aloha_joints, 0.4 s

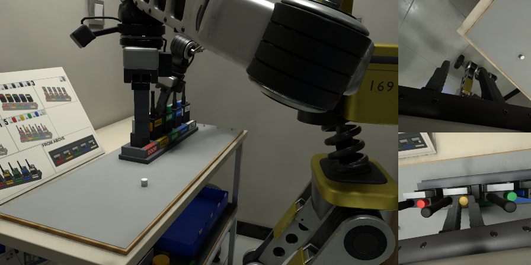R joints 111 43 -117 110 -99 66 72, 486 -177 947, 34 -1 -94, -4 -100 0, 14. L joints 101 77 -82 118 -78 106 62, 350 336 1039, 0 0 -100, 33 -94 0, 54. Torso joints 393. Base. Camera 165 825 1180, 18 -94 -28, -98 -20 4
[1.765, 1.349, -1.423, 2.056, -1.369, 1.843, 1.078, 0.49, 1.936, 0.749, -2.037, 1.927, -1.735, 1.152, 1.252, 0.13, 0.393, 0.000, 0.000, 0.000]

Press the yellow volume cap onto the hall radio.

[1.763, 1.345, -1.425, 2.051, -1.371, 1.843, 1.077, 0.49, 1.906, 0.738, -2.047, 1.915, -1.760, 1.135, 1.260, 0.00, 0.392, 0.000, 0.000, 0.000]
